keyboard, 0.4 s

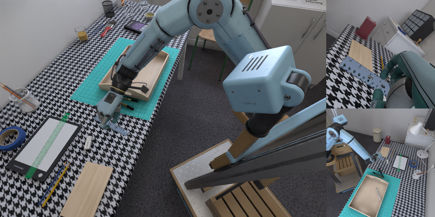R -211 612 355, -18 93 -33, -43 -38 -82, 12, tips 18 28 106, 18 65 109, 6 45 65, -10 42 58, -22 41 52. Camera 729, 0 81 58, 100 0 0

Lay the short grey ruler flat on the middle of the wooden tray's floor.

> d9 r14 w62 k11 e7 j8 x12 index 1 -1 -1 ring 0 1 -1
